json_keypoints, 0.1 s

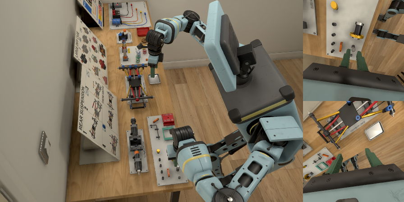R 449 -332 175, 1 0 -100, -33 -95 0, 70. L 402 179 63, 0 0 -100, -100 -2 0, 20. Base. Camera 604 795 1147, -8 -68 -73, -99 12 0
{"right": {"points": [448.5, -332.4, 294.6, 464.0, -289.8, 174.7, 434.6, -374.9, 174.5]}, "left": {"points": [402.8, 178.9, 183.0, 382.5, 178.6, 63.1, 422.4, 179.2, 63.0]}, "base": [0.0, 0.0, 0.000]}

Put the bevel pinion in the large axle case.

{"right": {"points": [448.6, -332.3, 294.5, 464.1, -289.8, 174.6, 434.7, -374.8, 174.4]}, "left": {"points": [403.4, 179.1, 172.7, 383.0, 178.8, 52.8, 422.9, 179.4, 52.7]}, "base": [-0.1, 0.0, 0.000]}
